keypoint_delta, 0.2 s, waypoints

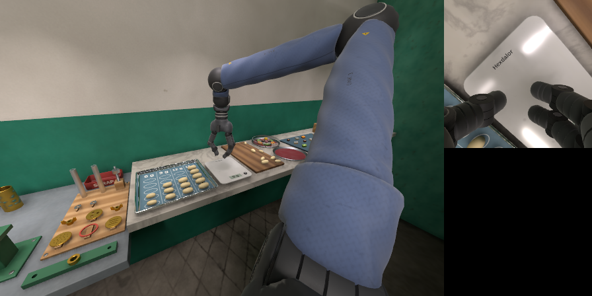R -5 316 698, -1 100 -1, 94 1 -34, 26, tips 0 -25 177, 15 24 178, -15 23 179. Base. Head -56 22. Camera 406, 0 38 92, 100 0 0

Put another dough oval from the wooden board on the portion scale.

R540501535496500497508499504t500500500i500499500m500500500 B500500500
